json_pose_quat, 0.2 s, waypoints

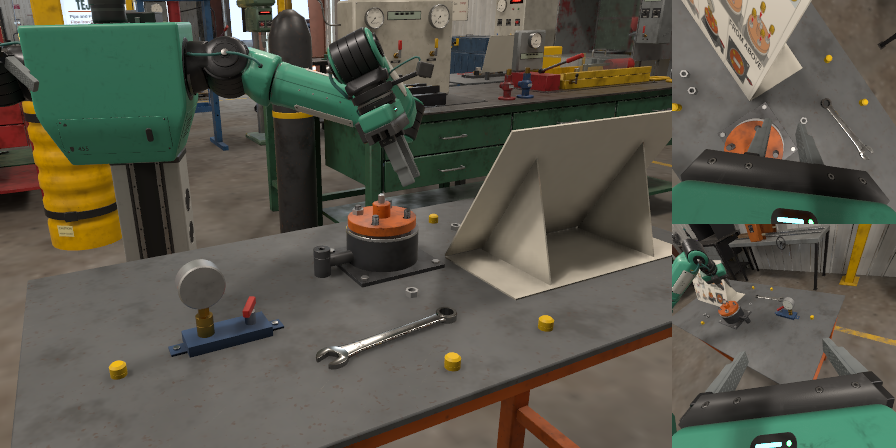R 445 -81 336, 47 70 -53, 82 -58 -4, 110. L 518 572 184, 19 40 -90, 92 -40 1, 36. Base. Camera 1394 373 426, -94 8 -35, 9 100 -2
{"right": {"position": [0.445, -0.081, 0.336], "rotation": [0.238, -0.782, -0.393, -0.422], "gripper": 0.110}, "left": {"position": [0.518, 0.572, 0.184], "rotation": [0.117, -0.815, -0.535, -0.192], "gripper": 0.036}, "base": [0.000, 0.000, 0.000]}

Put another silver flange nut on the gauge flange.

{"right": {"rotation": [0.239, -0.782, -0.393, -0.421]}, "left": {"position": [0.534, 0.572, 0.158], "rotation": [0.115, -0.711, -0.682, -0.126]}, "base": [0.000, 0.000, -0.001]}
